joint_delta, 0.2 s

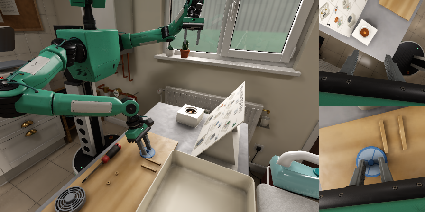R joints 65 68 -81 106 -121 64 54, 598 -408 31, 37 -4 -93, -15 -99 -2, 28. L joints 101 21 -67 72 -79 99 -23, 673 52 434, 6 -37 -93, -98 -19 1, 56. Torso joints 664. Base. Camera 810 -886 525, -28 84 -47, 94 33 3

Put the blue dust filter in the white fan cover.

R501501500500502501499472 B500500500
